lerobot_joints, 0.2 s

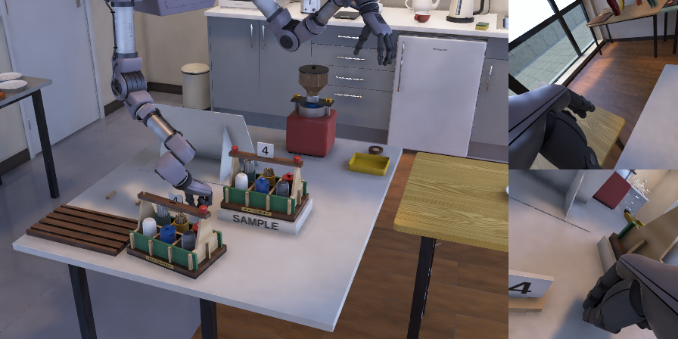R joints -2 6 69 46 -68 -100, 311 -213 27, 0 0 -100, 14 99 0, 0, tips 15 41 125, 21 52 125, 5 52 125, -11 40 66, -27 38 59. L joints 31 21 103 34 -100 5, 573 328 478, -9 -16 -98, -98 16 7, 96, tips 15 12 123, 26 -105 124, 5 -106 125, -16 -106 122, -40 -102 103. Torso joints 678. Base. Camera 1552 -1240 966, -62 65 -44, 72 69 -1
{"right_j1.pos": -2.4, "right_j2.pos": 5.7, "right_j3.pos": 69.4, "right_j4.pos": 46.0, "right_j5.pos": -68.5, "right_j6.pos": -99.8, "right_grip.pos": 0, "right_thumb_x.pos": 14.9, "right_thumb_y.pos": 40.6, "right_thumb_z.pos": 124.6, "right_index_x.pos": 20.8, "right_index_y.pos": 52.1, "right_index_z.pos": 125.4, "right_middle_x.pos": 5.0, "right_middle_y.pos": 52.0, "right_middle_z.pos": 125.3, "right_ring_x.pos": -11.3, "right_ring_y.pos": 40.1, "right_ring_z.pos": 66.1, "right_little_x.pos": -27.1, "right_little_y.pos": 37.7, "right_little_z.pos": 59.5, "left_j1.pos": 31.0, "left_j2.pos": 20.5, "left_j3.pos": 103.1, "left_j4.pos": 33.9, "left_j5.pos": -99.8, "left_j6.pos": 5.0, "left_grip.pos": 100, "left_thumb_x.pos": 15.0, "left_thumb_y.pos": 12.0, "left_thumb_z.pos": 123.1, "left_index_x.pos": 25.9, "left_index_y.pos": -105.5, "left_index_z.pos": 124.4, "left_middle_x.pos": 5.0, "left_middle_y.pos": -106.2, "left_middle_z.pos": 125.3, "left_ring_x.pos": -16.1, "left_ring_y.pos": -106.3, "left_ring_z.pos": 121.7, "left_little_x.pos": -39.7, "left_little_y.pos": -102.0, "left_little_z.pos": 103.2, "t1.pos": 678.2, "forward.pos": 0.0, "left.pos": 0.0, "turn_left.pos": 0.0}

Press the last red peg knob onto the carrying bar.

{"right_j1.pos": -5.8, "right_j2.pos": 6.1, "right_j3.pos": 77.3, "right_j4.pos": 45.5, "right_j5.pos": -69.5, "right_j6.pos": -93.6, "right_grip.pos": 15, "right_thumb_x.pos": 14.9, "right_thumb_y.pos": 30.3, "right_thumb_z.pos": 124.5, "right_index_x.pos": 21.9, "right_index_y.pos": 63.4, "right_index_z.pos": 125.4, "right_middle_x.pos": 5.0, "right_middle_y.pos": 63.1, "right_middle_z.pos": 125.3, "right_ring_x.pos": -11.4, "right_ring_y.pos": 40.1, "right_ring_z.pos": 66.2, "right_little_x.pos": -27.1, "right_little_y.pos": 37.7, "right_little_z.pos": 59.5, "left_j1.pos": 31.0, "left_j2.pos": 20.5, "left_j3.pos": 103.2, "left_j4.pos": 33.9, "left_j5.pos": -99.8, "left_j6.pos": 5.0, "left_grip.pos": 100, "left_thumb_x.pos": 15.0, "left_thumb_y.pos": 12.0, "left_thumb_z.pos": 123.1, "left_index_x.pos": 25.9, "left_index_y.pos": -105.4, "left_index_z.pos": 124.4, "left_middle_x.pos": 5.0, "left_middle_y.pos": -106.2, "left_middle_z.pos": 125.3, "left_ring_x.pos": -16.1, "left_ring_y.pos": -106.3, "left_ring_z.pos": 121.7, "left_little_x.pos": -39.7, "left_little_y.pos": -102.0, "left_little_z.pos": 103.2, "t1.pos": 678.2, "forward.pos": 0.0, "left.pos": 0.0, "turn_left.pos": 0.0}
